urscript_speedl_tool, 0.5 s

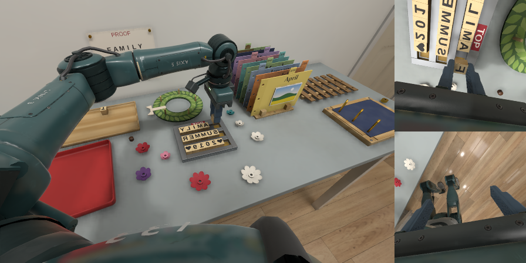R 355 101 92, 0 100 0, 93 0 -36, 110. L 59 376 438, 0 100 0, -28 0 96, 23. Base. Head 21 46. Camera 1236, 0 71 70, 100 0 0

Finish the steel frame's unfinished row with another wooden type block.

speedl(in_tool([0.000, 0.000, 0.000, 0.00, 0.00, 0.00]), a=5) # right
rq_move(0) # right
speedl(in_tool([0.020, -0.001, 0.051, -0.01, 0.03, -0.02]), a=5) # left
rq_move(216) # left
set_base([0.000, 0.000, 0.000])
set_head([0.00, 0.00])
